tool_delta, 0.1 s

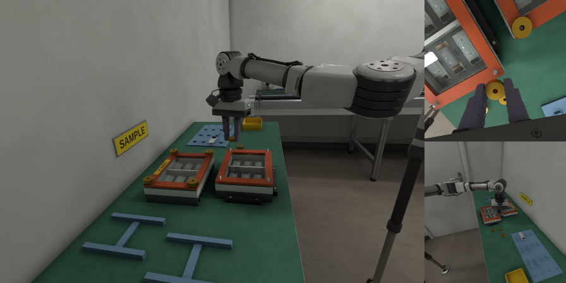R 47 250 674, -1 100 -1, -87 0 49, 24. Base. Camera 346, -2 36 93, 100 6 0

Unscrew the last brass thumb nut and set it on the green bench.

R472494498500499558476 B500500500
